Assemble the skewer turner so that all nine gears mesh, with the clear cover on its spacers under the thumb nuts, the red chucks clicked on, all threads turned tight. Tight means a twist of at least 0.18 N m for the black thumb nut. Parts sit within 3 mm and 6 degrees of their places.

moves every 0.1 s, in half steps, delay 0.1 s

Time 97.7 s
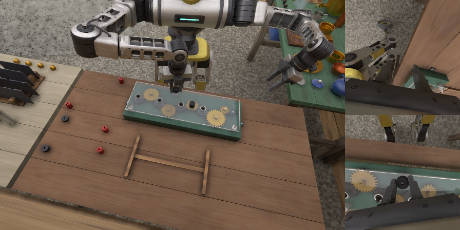C559 R505662379500600501599500513029e434595374 L607655384463593504487500401049e645622450

R500500500499550503500e506490499
R500500500499598503500
R500500500501614502500
R500500500501616502500e503486501
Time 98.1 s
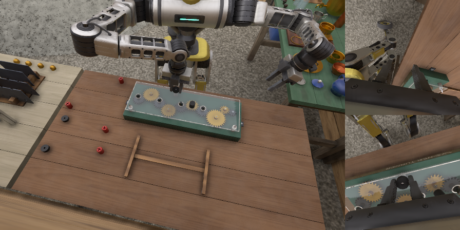C559 R505662379500600500594500466029e434594374 L607655384463593504487500401049e645622449

R500500500501616502500
R500500500501616502500
R500500500501616502500
R500500500501616502500e507486501
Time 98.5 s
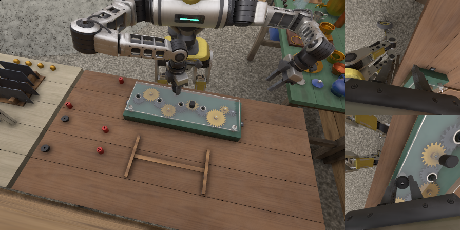C559 R505662379501600500533500405029e435592375 L607655384463593504487500401049e645622450

R500500500501616502500
R500500500501616502500
R500500500501616502500
R500500500501616502500e505486502
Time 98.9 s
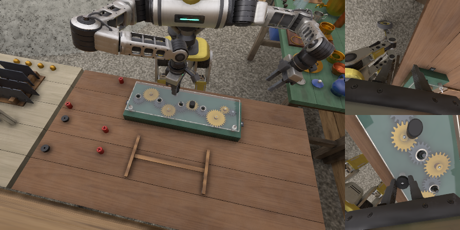C559 R505662379500600500447500415029e435589375 L607655384463593504487500401049e645622450

R500500500501616502500
R500500500501616502500
R500500500499616503500
R500500500499616503500e510482502
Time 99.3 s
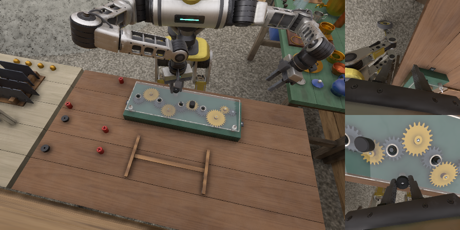C559 R505662379500600501401500487029e436587375 L607655384463593504487500401049e645622449

R500500500499616503500
R500500500499614503500
R500500500501614502500
R500500500501608502500e508482503
